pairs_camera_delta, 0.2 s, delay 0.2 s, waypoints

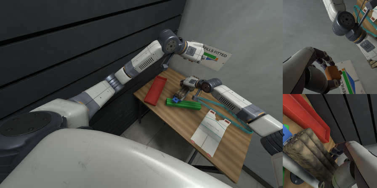R 350 -50 735, 26 25 93, -70 -62 36, 62, tips 15 8 124, 24 85 125, 6 85 125, -10 41 66, -22 39 60. L 282 -198 515, 48 -22 85, -83 -43 35, 33, tips 20 -25 126, 26 -73 126, 3 -72 124, -10 -40 66, -22 -39 60. Base. Camera 707, 0 -59 -81

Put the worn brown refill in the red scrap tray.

R: position x=+0 y=-1 z=-1 rotation rx=+0.0 ry=-0.1 rz=+0.1 grip=-24 thumb thumb_x=+0 thumb_y=+10 thumb_z=+0 index index_x=+0 index_y=-9 index_z=+0 middle middle_x=+0 middle_y=-6 middle_z=+0 ring ring_x=+0 ring_y=+0 ring_z=-1 little little_x=+1 little_y=+1 little_z=+0 | L: position x=+0 y=+0 z=+0 rotation rx=+0.0 ry=-0.3 rz=+0.3 grip=-14 thumb thumb_x=+4 thumb_y=-48 thumb_z=-22 index index_x=-4 index_y=+23 index_z=-6 middle middle_x=+1 middle_y=+21 middle_z=-8 ring ring_x=+0 ring_y=+0 ring_z=+0 little little_x=+0 little_y=+0 little_z=+0 | base forward=+0 left=+0 turn_left=+0.0
